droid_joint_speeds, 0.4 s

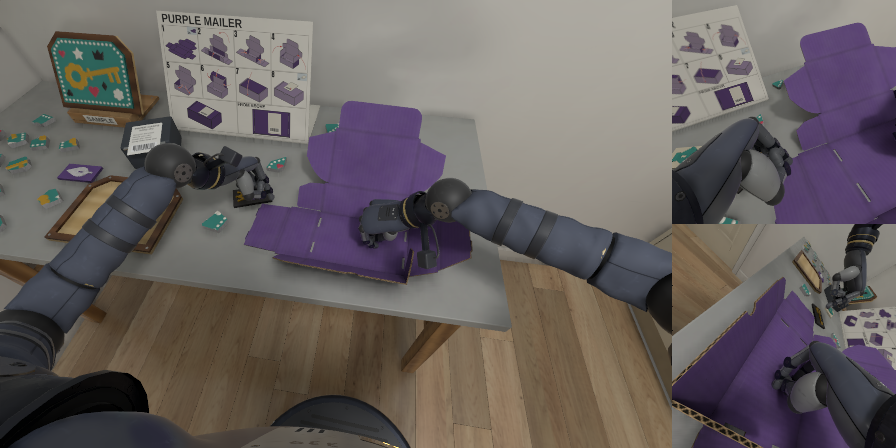R joints 62 30 -86 92 75 -44 -32, 507 0 14, 18 0 -98, 4 100 1, 0, tips 15 57 113, 24 44 121, 3 45 121, -11 43 56, -22 42 51. L joints 15 44 -15 106 55 -62 31, 538 246 79, -1 -45 -89, -100 1 0, 0, tips 22 -45 81, 17 -48 125, 6 -43 75, -10 -39 70, -22 -38 62. Torso joints 701. Base. Camera 120 15 602, 57 11 -81, 19 -98 0

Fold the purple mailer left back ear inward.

[0.00, 0.00, 0.00, 0.00, 0.00, 0.00, 0.00, 1.00, -0.011, -0.079, 0.043, 0.011, 0.035, 0.018, 0.004, 0.031, 0.022, 0.000, 0.002, -0.004, -0.001, 0.003, -0.005, 0.83, -0.43, -0.34, -1.24, 0.24, -0.27, -0.39, 1.00, -0.001, 0.003, -0.001, 0.000, 0.000, 0.000, 0.000, 0.000, 0.000, 0.001, -0.001, -0.002, 0.000, 0.000, 0.000, 0.000, 0.000, 0.000, 0.000]
